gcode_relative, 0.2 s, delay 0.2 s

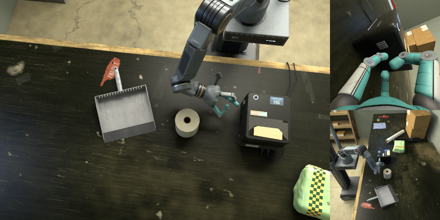R 553 -38 109, 14 96 -26, 86 1 51, 9, tips 0 0 147, 16 9 109, -17 10 109. Camera 987 -227 1226, -31 -9 -95, -14 99 -5

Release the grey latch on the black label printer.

G91 G1 X2.5 Y4.1 Z-1.3 A0.1 B0.0 C0.5 S9.9
